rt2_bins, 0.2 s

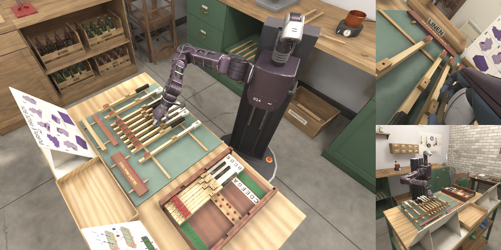R 367 -434 54, 1 0 -100, 91 -41 1, 24, tips 14 14 91, 14 64 91, 5 37 62, -8 34 55, -17 33 50. Base. Camera 967 8 967, -56 -27 -78, -44 90 0

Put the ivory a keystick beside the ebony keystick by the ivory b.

0 128 127 123 129 130 128 196 128 132 128 128 123 129 128 128 128 128 128 128 128 128 128 128 128 128
